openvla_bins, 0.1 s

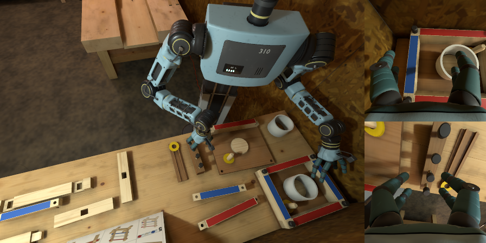R 83 108 830, -3 51 86, -88 40 -27, 60, tips 19 -38 131, 19 38 131, -19 37 131, -19 -37 131. L 672 237 762, 19 94 28, -95 25 -19, 112, tips 19 66 131, 19 -66 131, -19 -66 131, -19 66 131. Base. Camera 906, 4 -50 -86

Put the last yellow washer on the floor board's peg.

109 124 130 128 131 135 137 128 128 128 128 128 128 128 128 128 128 128 128 128 128 128 128 128 128 255 128 128 128 128 128 128 128 128 128 128 128 128 128 128 128
